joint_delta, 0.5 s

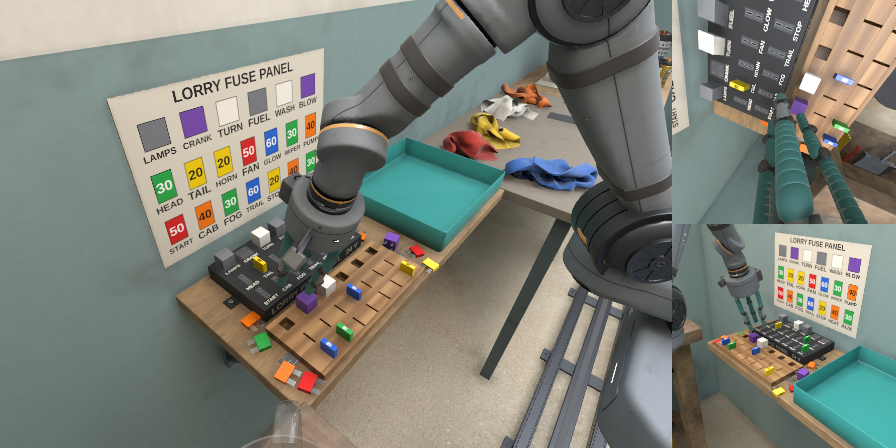R joints -10 -22 27 114 -29 29 71, 591 212 86, 31 2 -95, -44 -88 -16, 41. Torso joints 725. Base. Camera 265 519 542, 50 -62 -61, -76 -65 3

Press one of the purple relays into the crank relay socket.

R495498493543481472543500 B500500500
